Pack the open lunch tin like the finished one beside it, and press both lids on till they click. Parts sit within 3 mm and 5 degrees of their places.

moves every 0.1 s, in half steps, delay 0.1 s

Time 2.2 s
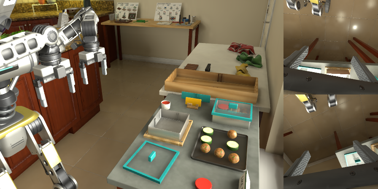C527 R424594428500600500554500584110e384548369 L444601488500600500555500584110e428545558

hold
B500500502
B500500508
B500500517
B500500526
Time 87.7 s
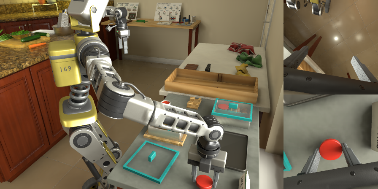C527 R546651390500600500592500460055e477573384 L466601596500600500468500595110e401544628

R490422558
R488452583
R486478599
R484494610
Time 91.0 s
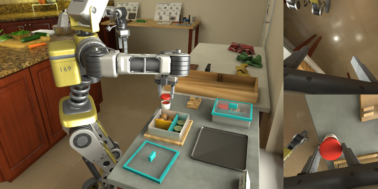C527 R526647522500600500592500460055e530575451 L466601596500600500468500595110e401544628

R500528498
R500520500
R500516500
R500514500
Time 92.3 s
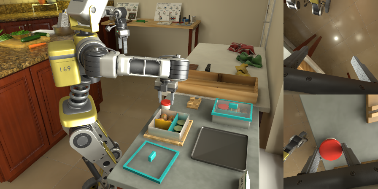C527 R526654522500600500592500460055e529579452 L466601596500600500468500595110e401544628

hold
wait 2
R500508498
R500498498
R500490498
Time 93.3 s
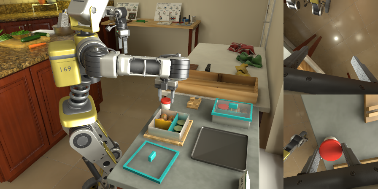C527 R526650521500600500592500460055e529577451 L466601596500600500468500595110e401544628

hold
R500500500
hold
R500502500
R500508500
R500516500
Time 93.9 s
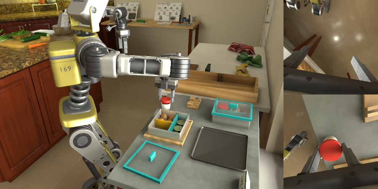C527 R526651521500600500592500460055e529577452 L466601596500600500468500595110e401544628

R500520500
R500518500500500500511
R500512500
R500502500
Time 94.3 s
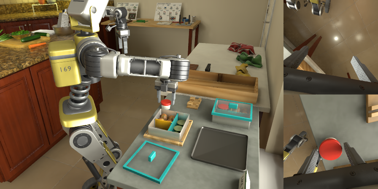C527 R526654521500600500592500460066e529579452 L466601596500600500468500595110e401544628

R500482500
R500466500500500500478
R500474500
R500490500500500500464
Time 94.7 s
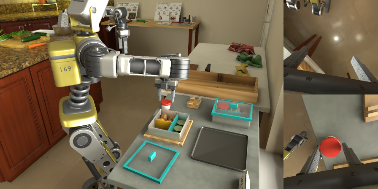C527 R526649521500600500592500460044e529577451 L466601596500600500468500595110e401544628

R500498500
hold
R500506500
R500514500
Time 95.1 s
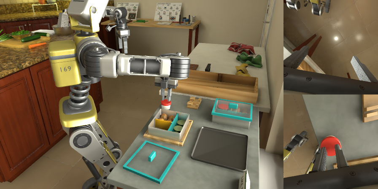C527 R526649521500600500592500460022e529577451 L466601596500600500468500595110e401544628

R500518500
R500516500
R500516500
R500522500
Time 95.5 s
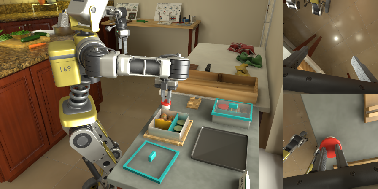C527 R526651521500600500592500460022e529578452 L466601596500600500468500595110e401544628

R500526500
R500532500e499510508
hold
hold
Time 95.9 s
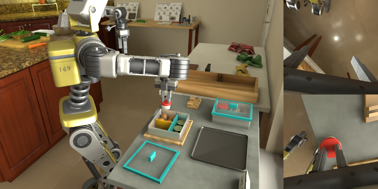C527 R526651521501600500592500460022e529577452 L466601596500600500468500595110e402544628

hold
hold
R500520500
R498508500
R498496500
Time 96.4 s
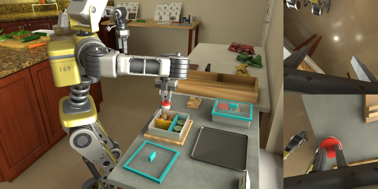C527 R526651521500600500592500460022e529577452 L466601596500600500468500595110e401544628

R498486500500500500540
R500484500500500500540
R500492500500500500532
R502498500
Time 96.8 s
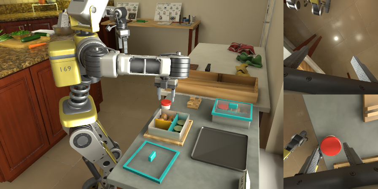C527 R525649521500600500592500460063e530576452 L466601596500600500468500595110e401544628

hold
hold
R500502500
R500508500
R500516500
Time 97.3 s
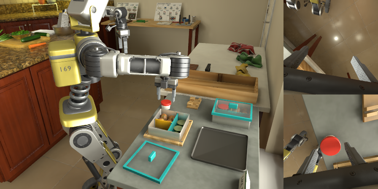C527 R526649521500600500592500460068e529576452 L466601596500600500468500595110e401544628

R500522502
R500522500
R500514500
hold
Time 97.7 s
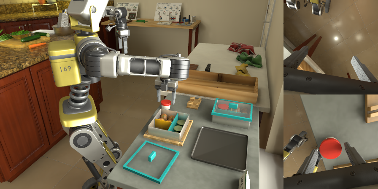C527 R526653521500600500592500460068e529579452 L466601596500600500468500595110e401544628

hold
R498500500500500500460
R498500500500500500460
R500500500500500500460
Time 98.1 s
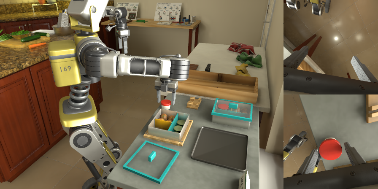C527 R525653522500600500592500460055e529579452 L466601596500600500468500595110e401544628

R500500500500500500490
R500498500502500500490
R500492500502500500490
R502484500500500500500
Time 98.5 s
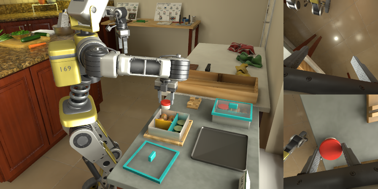C527 R525652521500600500592500460055e529578452 L466601596500600500468500595110e401544628

R500480500
R500480500
R500488500
hold
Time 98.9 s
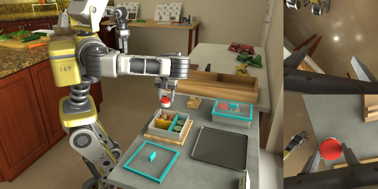C527 R526649521500600500592500460055e529576452 L466601596500600500468500595110e401544628

hold
R500462500
R499424496
R494420475
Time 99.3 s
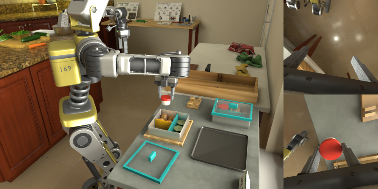C527 R526641521500600500592500460055e530573450 L466601596500600500468500595110e401544628

R488442447
R485464423
R483482408e477484412
R481494400e469490401
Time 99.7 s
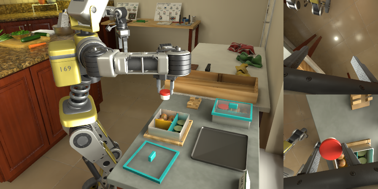C527 R523632506500600500592500460055e527567434 L466601596500600500468500595110e401545628

R479500396e459498397
R479500396
R479502396
R479502396
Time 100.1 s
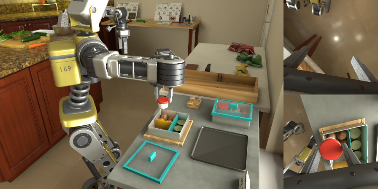C527 R518632481500600501592500460055e516568412 L466601596500600500468500595110e401544628

R479510398
R484520415
R489528439
R493520469
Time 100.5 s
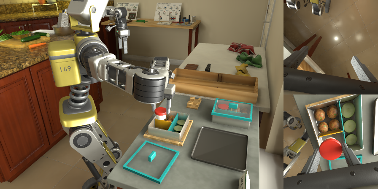C527 R515636465500600500592500460055e500571395 L466601596500600500468500595110e401544628

hold
R500500500
hold
R500502500
R500514500
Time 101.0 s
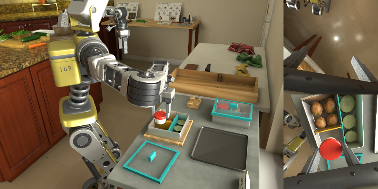C527 R514637464500600500592500460055e498571394 L466601596500600500468500595110e401544628

R500528500
R500536500
R502538500
R502538500
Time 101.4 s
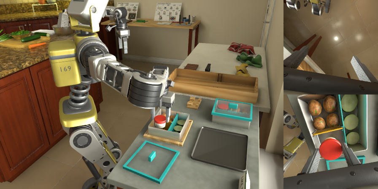C527 R514644464500600500592500460055e499573395 L466601596500600500468500595110e401544628

R500538500
R500534500
R500530500
R500516500
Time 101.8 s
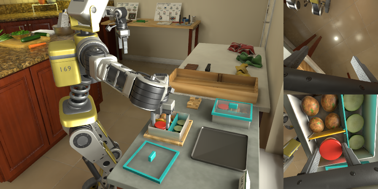C527 R515652464500600500592500460055e501575396 L466601596500600500468500595110e401544628

R500504500500500500510
R500502500500500500505
hold
R500500500
